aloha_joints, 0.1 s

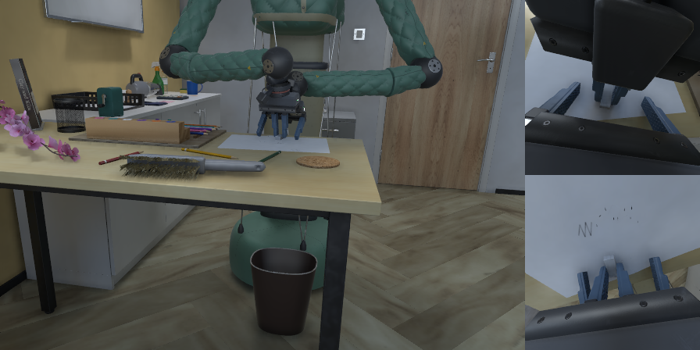R joints 28 19 -60 96 47 -99 70, 570 36 759, -24 4 -97, -18 -98 0, 16. L joints 12 32 -64 112 -19 -63 67, 565 27 756, 74 -14 -66, -18 -98 0, 110. Torso joints 858. Base. Camera 1739 191 958, -95 -17 -27, -18 98 2
[0.215, 0.558, -1.125, 1.961, -0.334, -1.104, 1.165, 1.00, 0.495, 0.333, -1.045, 1.673, 0.818, -1.731, 1.220, 0.15, 0.858, 0.000, 0.000, 0.000]

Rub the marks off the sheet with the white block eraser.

[0.219, 0.555, -1.128, 1.940, -0.309, -1.099, 1.159, 1.00, 0.485, 0.378, -1.038, 1.705, 0.831, -1.726, 1.212, 0.00, 0.856, 0.000, 0.000, 0.001]
